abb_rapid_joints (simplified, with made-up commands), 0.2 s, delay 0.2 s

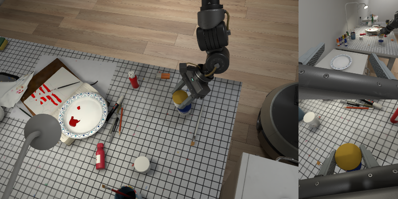R joints 19 86 -63 108 -20 -53 -41, 388 -663 112, 43 -53 -73, -78 -63 0, 56. L joints 20 28 -22 127 -46 -13 -144, 472 41 328, 41 -90 -10, -87 -36 -33, 110. Torso joints 796. Camera 798 -505 919, -41 -28 -87, -32 93 -15
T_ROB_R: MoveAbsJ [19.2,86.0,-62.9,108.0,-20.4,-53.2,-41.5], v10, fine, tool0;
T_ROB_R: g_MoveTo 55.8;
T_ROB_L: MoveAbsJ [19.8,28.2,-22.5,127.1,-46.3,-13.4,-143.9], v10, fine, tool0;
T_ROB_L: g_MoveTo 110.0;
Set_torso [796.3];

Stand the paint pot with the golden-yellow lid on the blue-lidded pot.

T_ROB_R: MoveAbsJ [16.8,83.1,-65.1,106.4,-13.1,-55.0,-45.6], v80, fine, tool0;
T_ROB_R: g_MoveTo 49.7;
T_ROB_L: MoveAbsJ [19.8,28.2,-22.5,127.1,-46.2,-13.4,-144.0], v10, fine, tool0;
